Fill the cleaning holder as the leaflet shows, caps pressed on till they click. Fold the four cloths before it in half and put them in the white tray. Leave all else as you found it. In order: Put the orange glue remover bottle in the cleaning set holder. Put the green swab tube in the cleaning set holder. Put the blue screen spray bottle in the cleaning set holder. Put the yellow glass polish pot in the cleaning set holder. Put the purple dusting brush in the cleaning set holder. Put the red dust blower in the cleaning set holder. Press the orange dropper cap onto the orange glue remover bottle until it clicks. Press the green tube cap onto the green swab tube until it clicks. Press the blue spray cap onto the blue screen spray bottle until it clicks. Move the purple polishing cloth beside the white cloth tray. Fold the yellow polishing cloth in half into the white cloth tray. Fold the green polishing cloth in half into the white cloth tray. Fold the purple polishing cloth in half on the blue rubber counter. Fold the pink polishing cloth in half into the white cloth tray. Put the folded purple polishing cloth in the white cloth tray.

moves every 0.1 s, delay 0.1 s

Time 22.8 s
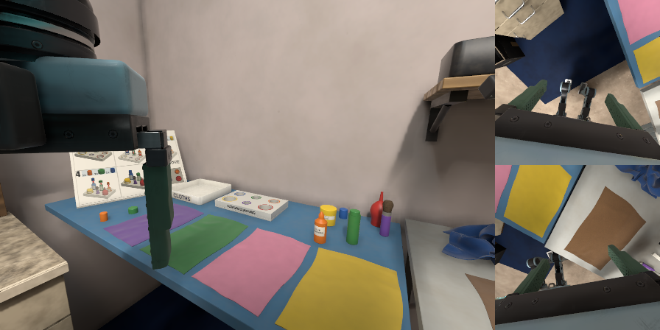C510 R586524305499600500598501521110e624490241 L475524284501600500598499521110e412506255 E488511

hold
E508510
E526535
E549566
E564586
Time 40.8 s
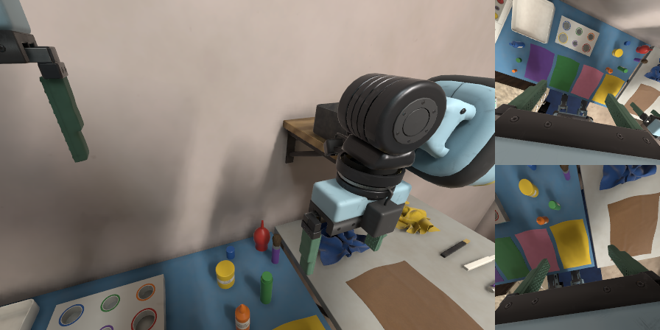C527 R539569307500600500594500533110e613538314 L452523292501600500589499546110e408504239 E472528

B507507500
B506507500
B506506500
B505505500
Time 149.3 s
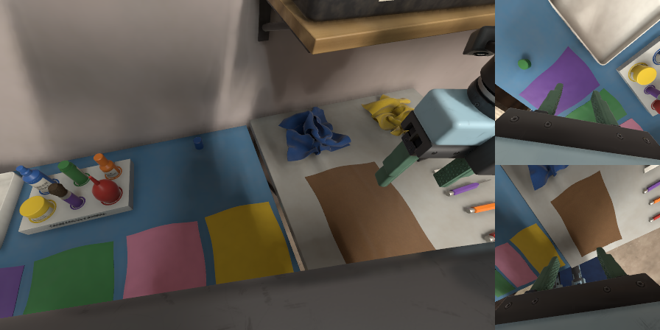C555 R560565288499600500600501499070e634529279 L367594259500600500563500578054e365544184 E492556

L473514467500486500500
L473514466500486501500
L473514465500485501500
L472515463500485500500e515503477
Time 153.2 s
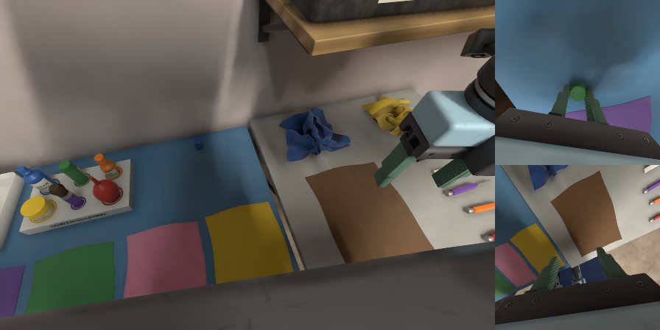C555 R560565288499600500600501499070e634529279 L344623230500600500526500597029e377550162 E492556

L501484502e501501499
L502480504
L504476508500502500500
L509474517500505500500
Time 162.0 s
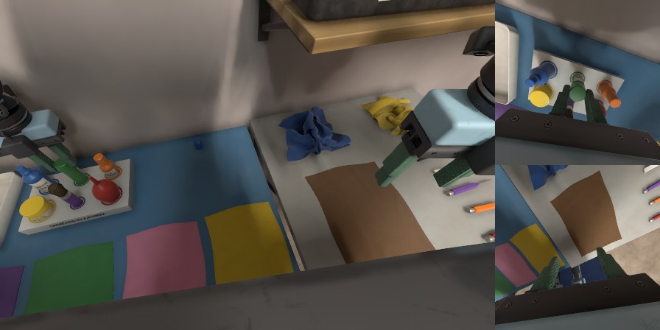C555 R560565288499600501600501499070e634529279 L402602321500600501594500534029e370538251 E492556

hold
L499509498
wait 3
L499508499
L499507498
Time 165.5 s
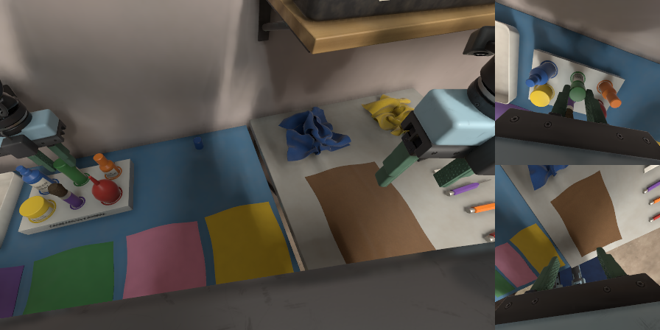C555 R560565288499600500600501499070e634529279 L402602321500600500594500534029e370538251 E492556

hold
L500500500
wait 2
L500497500
L500494500
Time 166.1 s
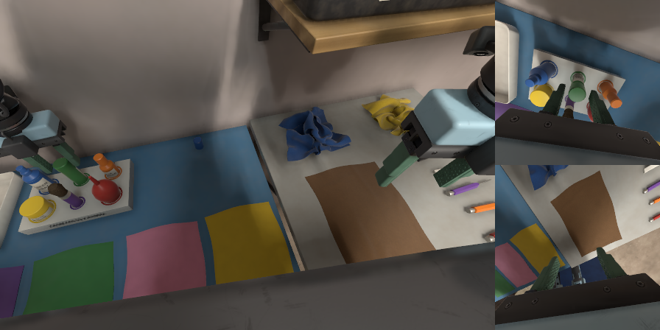C555 R560564288499600500600501499070e634529279 L402602321500600499594500534046e370538251 E492556

L500488500
L501483500
L506477502501500500500
L513475503502501501500
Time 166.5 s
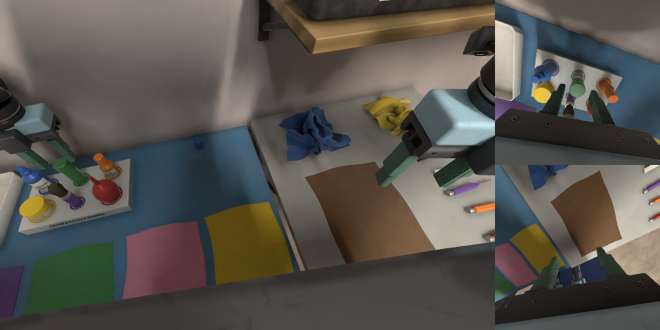C555 R560564288499600500600501499070e634529279 L402597321500600500594500534046e370537251 E492556

L525478507504501501500e507487511
L536486511505502502500
L540493514505503502500
L541500515505503502503
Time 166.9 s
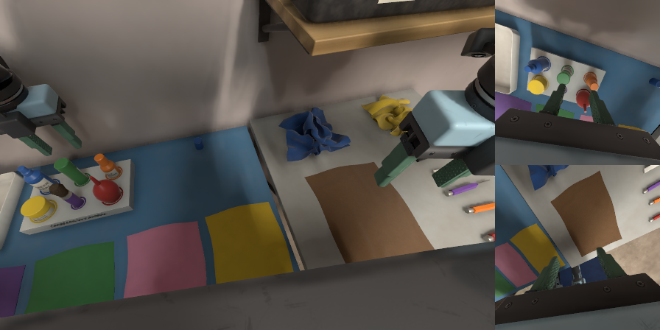C555 R560565288499600501600501499070e634529279 L412589324498600505595500533046e373533255 E492556

L540502516506502502500
L541503517505502501500
L541503518505503501500
L541504519505503501500e525497526
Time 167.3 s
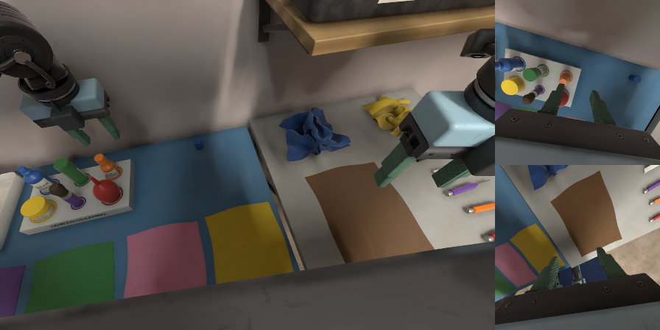C555 R560565288499600500600501499070e634529279 L430589330496599513596500529049e381532266 E492556

L540505518504502501500
L540505517504501501500
L541509517504500501500
L542513517503500501500
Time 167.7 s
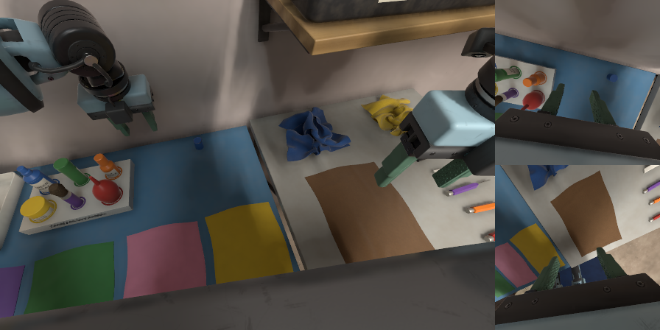C555 R560565288499600500600501499070e634529279 L448591338495598519596500526049e392532277 E492556

L542518516502500500500
L539521515502500500500
L529523512
L518523509
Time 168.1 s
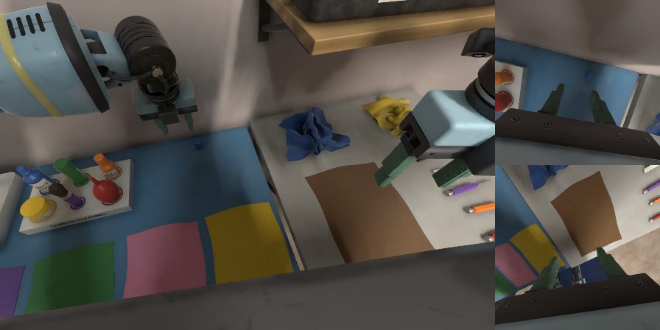C555 R560565288499600500600501499070e634529279 L464597344494597522596500527049e407536287 E492556

L509522507501501500500
L504520506
L502516505
L501513504
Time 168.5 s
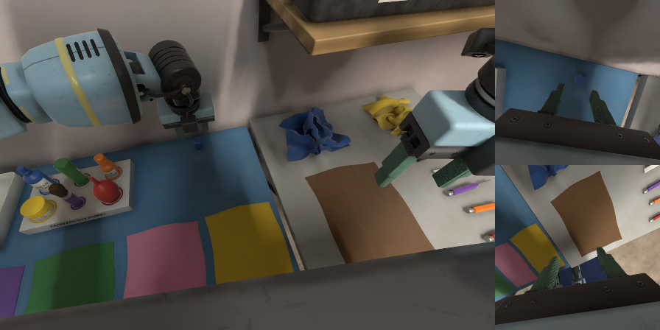C555 R560565288499600500600501499070e634529279 L471608348494597523597500526049e414541290 E492556

L500509502
L499505501
L499502501
hold
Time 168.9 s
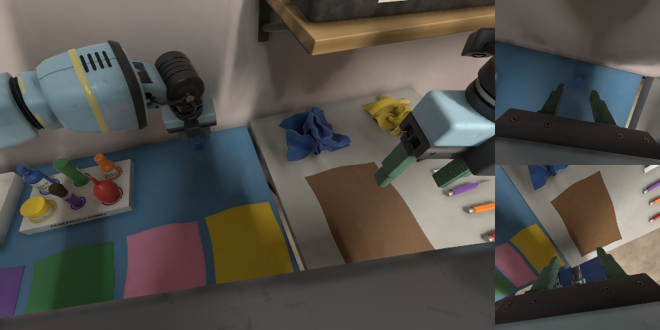C555 R560565288499600500600501499070e634529279 L472612349494597523597500526049e415544290 E492556

hold
hold
L500502500
L500504501500500500497
L500507502
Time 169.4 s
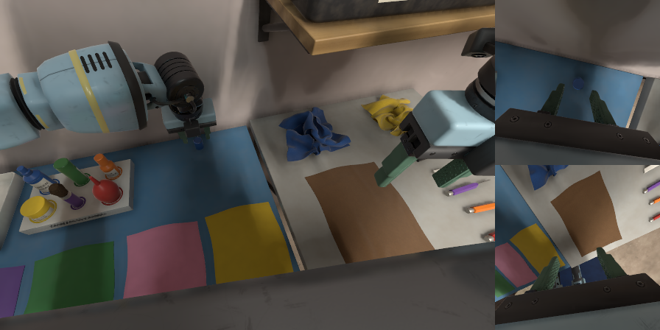C555 R560565288499600500600501499070e634529279 L471612350494597523597500526049e415544290 E492556

L499510502
L499513503
L499515505500500500495
L499514504
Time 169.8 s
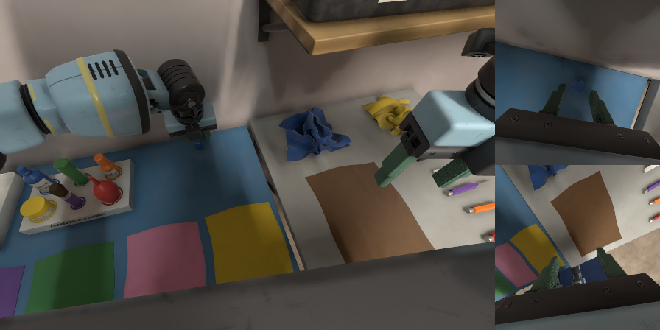C555 R560565288499600500600501499070e634529279 L471616351494597523597500526046e416546290 E492556

L499512503
L500508502
L500505502
hold
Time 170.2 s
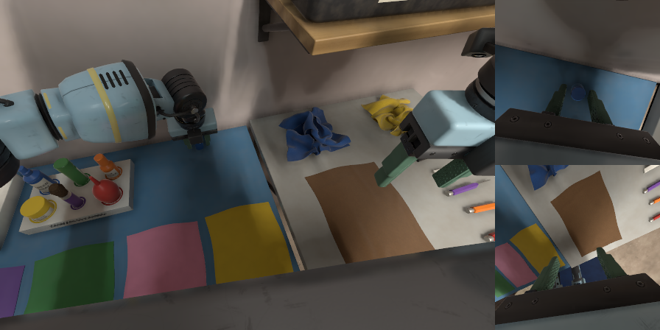C555 R560565288499600500600501499070e634529279 L471622352494597523597500526041e418549290 E492556

hold
hold
L500500500500500500460
hold
hold
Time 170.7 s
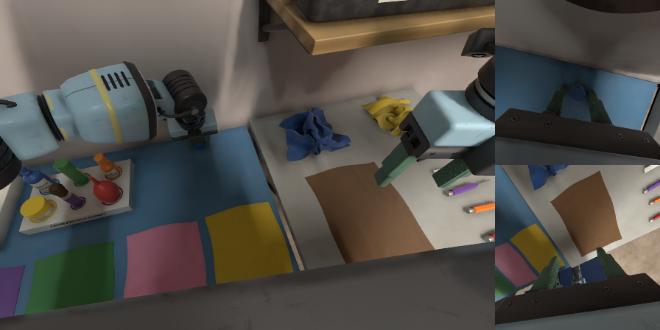C555 R560565288499600500600501499070e634529279 L471622352494597523597500526040e418550290 E492556

hold
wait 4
L500497499
L500494499
L500489498
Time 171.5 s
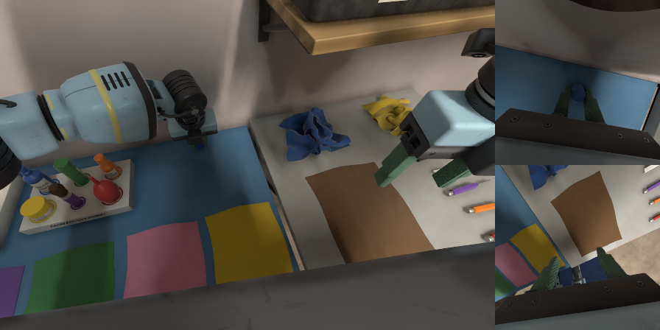C555 R560565288499600500600501499070e634529279 L471622352494597523597500526024e418549290 E492556

L499484497e494488499
L498478495e493484499
L497474492500499500500
L490470487
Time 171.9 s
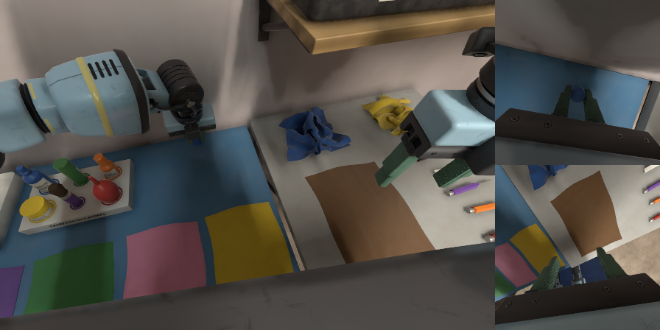C555 R560565288499600500600501499070e634529279 L471616351494597523597500526024e415545290 E492556

L482468483500499500500
L474467480500498500500
L468468478499498500500
L464471479499498500500
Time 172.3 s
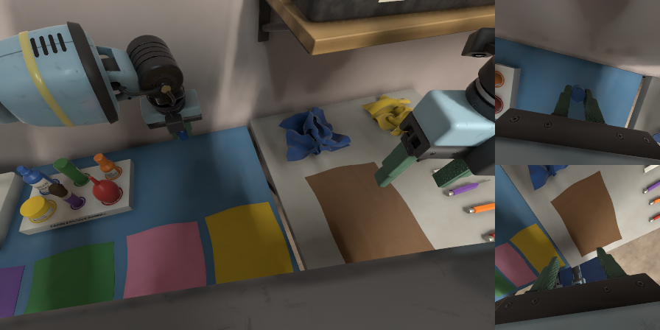C555 R560565288499600500600501499070e634529279 L463601344493597524596500528024e405537286 E492556

L463476480499497500500
L462483481499497500500
L462488484500497500500
L461492485500497500500e472495473
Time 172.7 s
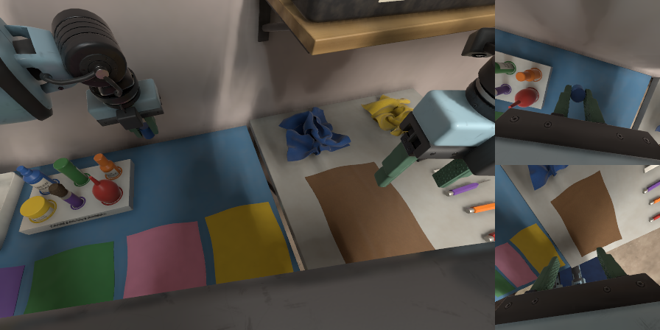C555 R560565288499600500600501499070e634529279 L447591335493597523595500531024e390532275 E492556

L459493484499497500500e474495472
L457493484499496500500
L457494485500496500500
L456496485500496501500
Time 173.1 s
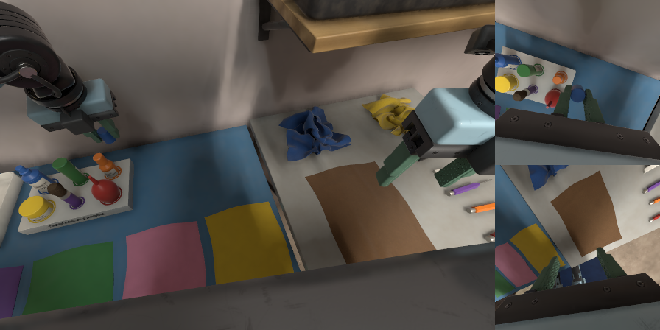C555 R560564288499600500600501499070e634529278 L432587329492597522594500535024e378530262 E492556

L455497486500497501500
L455499487500497500500
L453501487499496500500e483503468
L450503488499496500500e486502468
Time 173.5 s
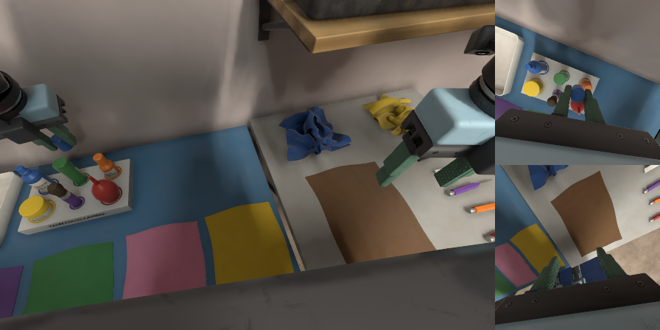C555 R560564288499600500600501499070e634529279 L410585322491597522591500541024e369532248 E492556

L450504489500497500500
L459505491500498500500
L470506494500498501500
L481509496
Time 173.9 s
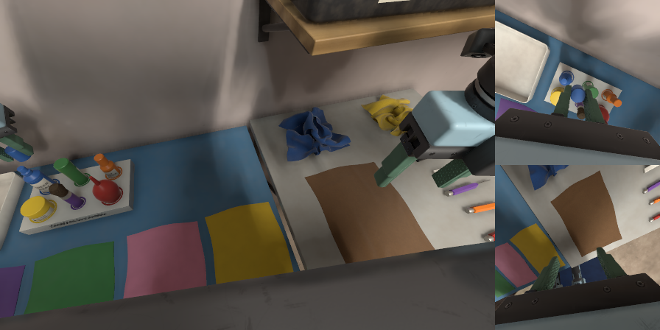C555 R560565288499600500600501499070e634529279 L389587318490597521589499545024e364534236 E492556

L490511497
L495511498
L497510499
L499508500
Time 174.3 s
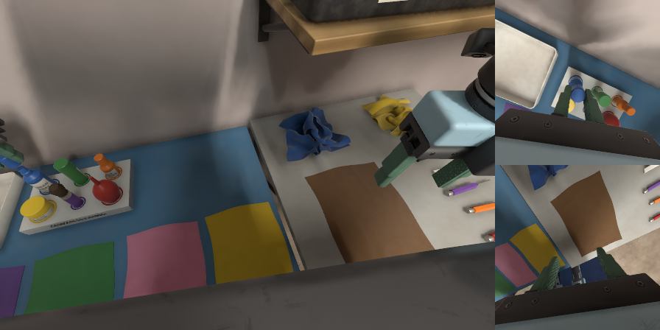C555 R560565288499600500600501499070e634529279 L384592317489597521589500546024e363536233 E492556

L500505501
hold
L500500500
hold
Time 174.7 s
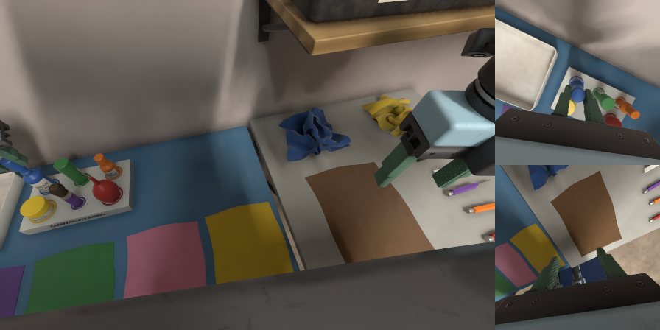C555 R560565288499600500600501499070e634529279 L383594317489597521589500546024e363537233 E492556

hold
L500500500
L500501500
L500502499
L500503499
L500504500
L500505500
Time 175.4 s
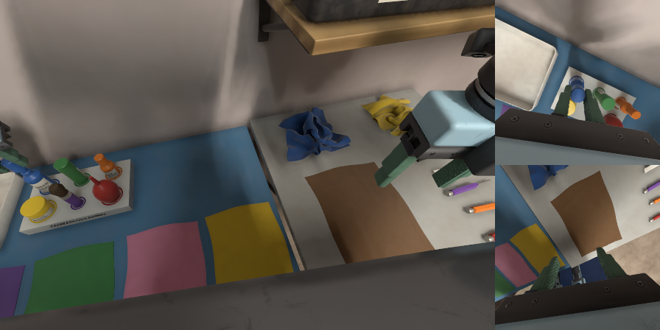C555 R560565288499600500600501499070e634529279 L383595317489597521589500546024e363537232 E492556

L500505500
L500505500
L500505500
L500505500
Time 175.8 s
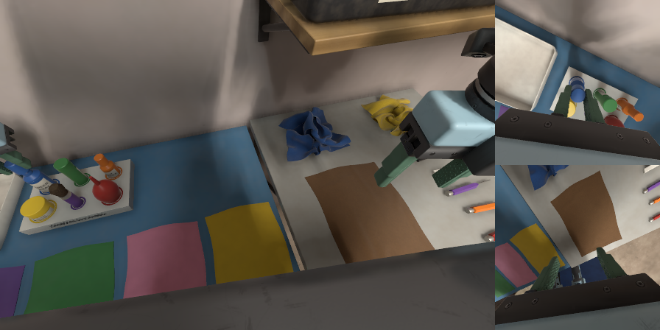C555 R560565288499600500600501499070e634529279 L383597317489597521589500546024e363538233 E492556

L500504500
L500503500
L500502500
hold
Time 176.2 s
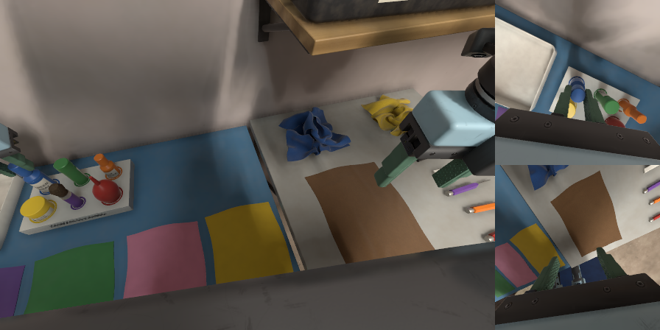C555 R560565288499600500600501499070e634529279 L383599317489597521589500546024e363538233 E492556

hold
hold
L500501500
hold
L500502500
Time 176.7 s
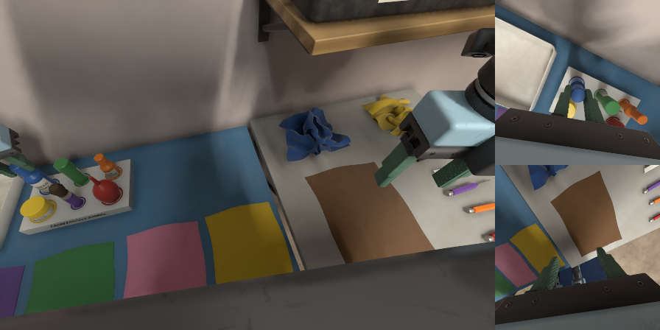C555 R560565288499600500600501499070e634529279 L383599317489597521589500546024e363538233 E492556

L500502500
L500503500
L500504500
L499505500
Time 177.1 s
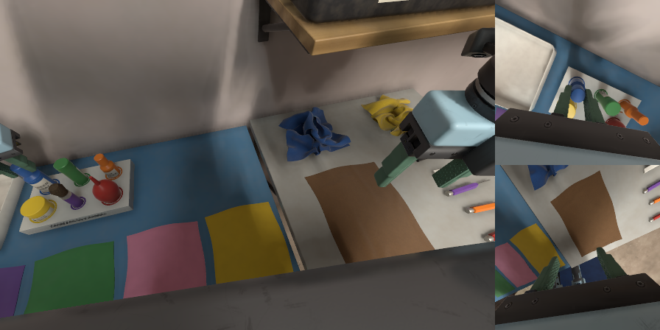C555 R560565288499600500600501499070e634529279 L383600317489597521589500546024e363538233 E492556

L499506500
L499508500
hold
L499508499
hold
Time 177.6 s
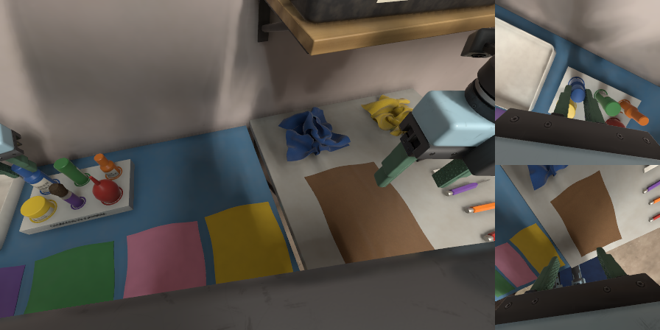C555 R559565288499600501600501499070e634529279 L383600317489597522589500546024e362539233 E492556

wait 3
L499507500
L499505500
L499504500
L499502499
L499500499
L499498500
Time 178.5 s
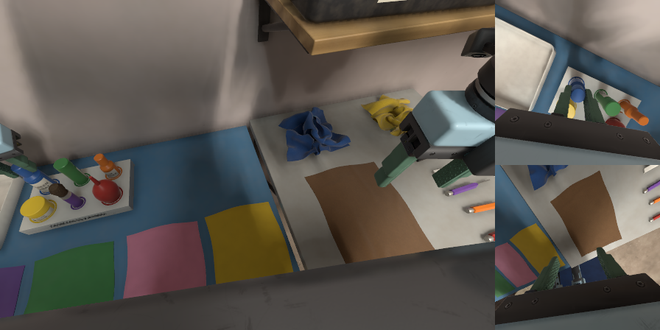C555 R560565288499600500600501499070e634529279 L383600317489597522589500546024e363539233 E492556

L500497500
L500496500
hold
hold
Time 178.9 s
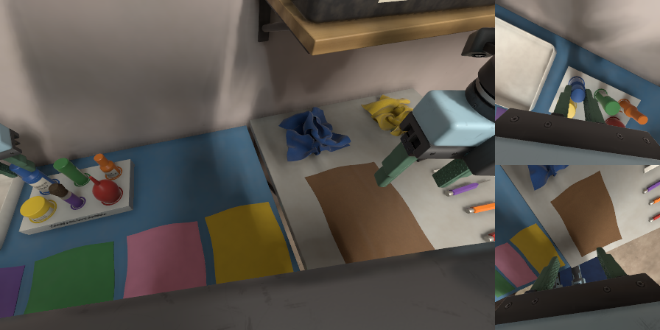C555 R560565288499600500600501499070e634529279 L383599317489597521589500546024e363538233 E492556

hold
hold
hold
L499499500
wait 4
L499501500
L499502500
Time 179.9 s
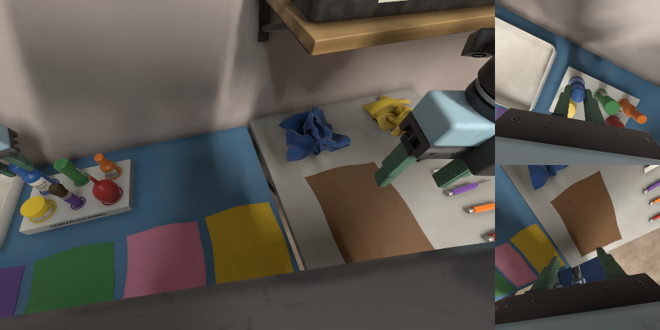C555 R560565288499600500600501499070e634529279 L383599317489597521589500546024e363538233 E492556

L499503500
L499503500
L499503500
hold
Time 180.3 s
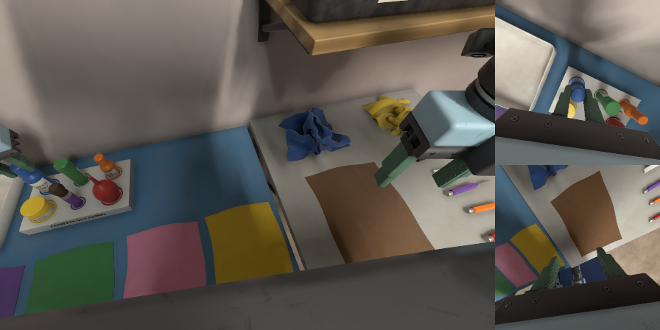C555 R560565288499600500600501499070e634529279 L383600317490597521589500546024e363539233 E492556

L499502500
hold
hold
L499502500500500500521
hold
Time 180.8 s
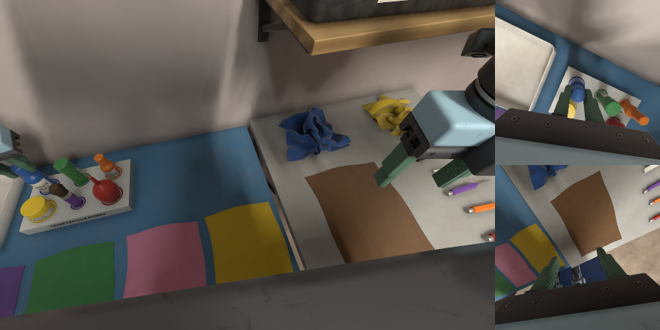C555 R560565288499600500600501499070e634529279 L383600317490597521589500546025e363539233 E492556

L500501500
hold
hold
hold
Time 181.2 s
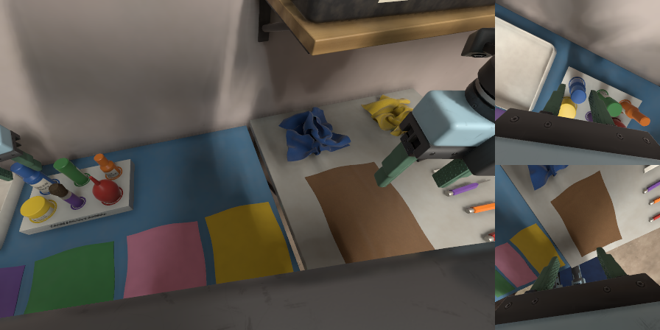C555 R560565288499600500600501499070e634529279 L383601317490597521589500546045e363539232 E492556

hold
L501497500
L501493500
L501488499
L501485497
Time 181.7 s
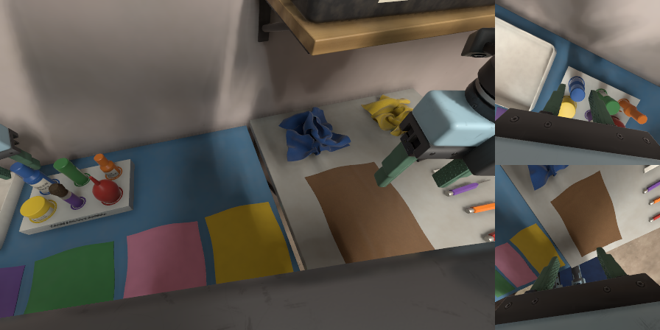C555 R560565288499600500600501499070e634529279 L383599317489597521589500546045e363539232 E492556

L502483495
L502482494499499500500e499493496
L501484489499496500500e498493494
L500488484498491499500
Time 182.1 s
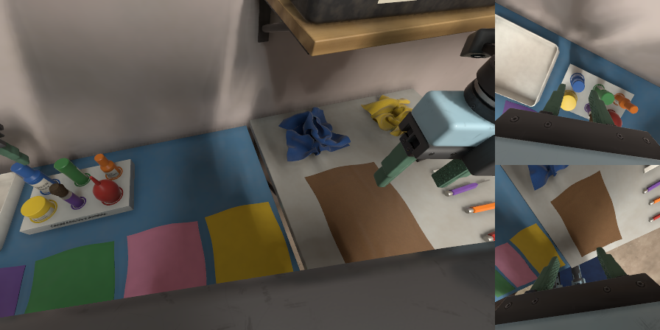C555 R560565288499600501600501499070e634529279 L384591314489597521588500547045e362537231 E492556

L499491479497487498500
L497492478497484498500
L496496478497484498500
L496498479497485497500
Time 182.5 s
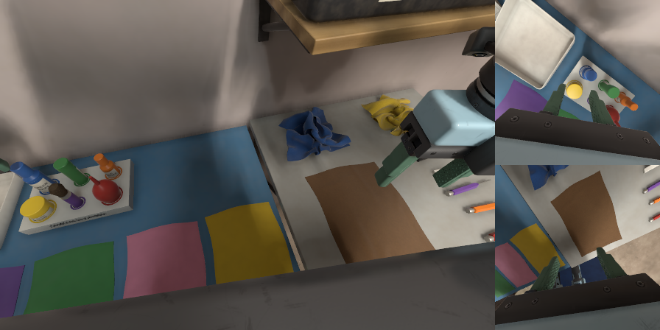C555 R560565288499600500600501499070e634529279 L383587306488598516579500561045e361536226 E492556

L496500481497485497500
L495500482498486498500
L494501482498486498500
L493501483498486497500
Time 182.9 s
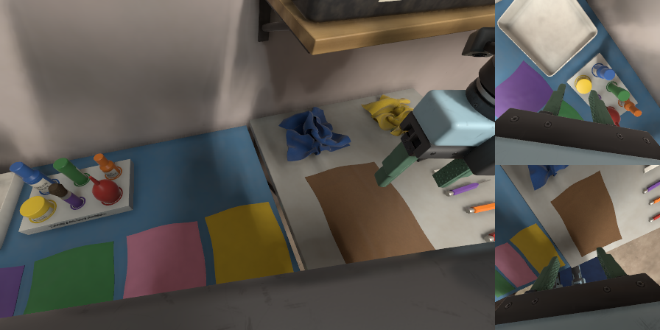C555 R560565288499600500600501499070e634529279 L381587297489599509561500579045e360537220 E492556

L493502483498486497500
L493502483498486498500
L493502483498486498500
L493502483499487498500
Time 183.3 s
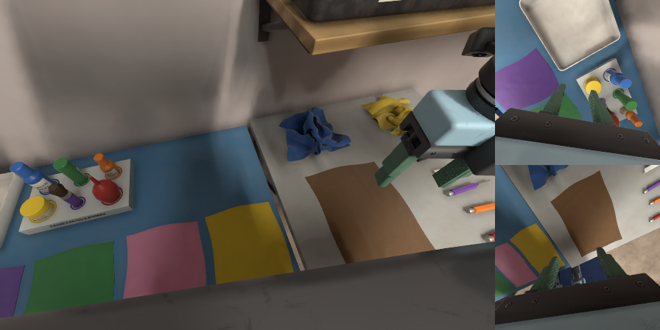C555 R560565288499600500600501499070e634529279 L378588289492600504543500590045e360538214 E492556

L493502484499487498500
L493503483499486498500
L493503483499486498500
L494503483500486498500
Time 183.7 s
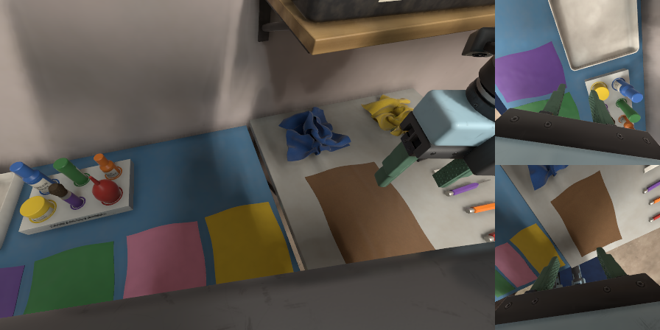C555 R560565288499600500600501499070e634529279 L374589282495600501523500597045e360539207 E492556

L495504483500486498500
L496505482500486498500
L497506482500486499500
Re500500501 L497508482500486499500e503507482
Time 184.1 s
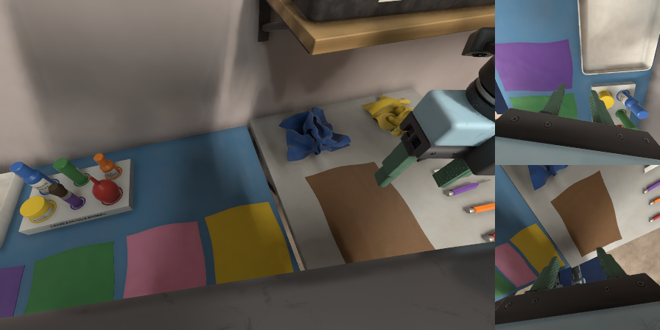C555 R560565288499600500600501499070e634529279 L372591274498600500502500600045e361541199 E492556

L497510483500487499500
L498511483500487499500
L499510485500489499500
L499508488500491499500
